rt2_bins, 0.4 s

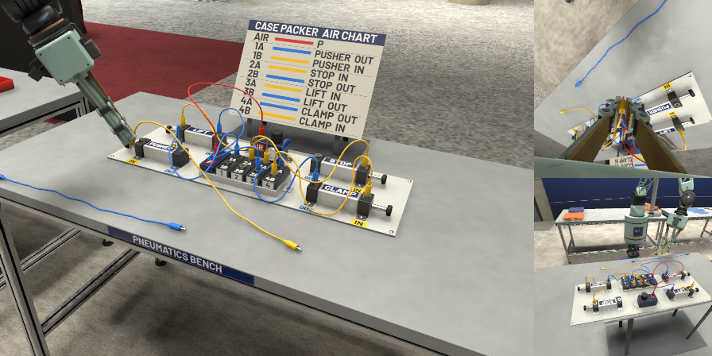R 844 -53 152, 25 -39 -89, 72 68 -9, 12. Camera 128 -725 567, 80 34 -49, 41 -91 3

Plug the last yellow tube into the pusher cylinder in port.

0 144 183 124 110 103 171 255
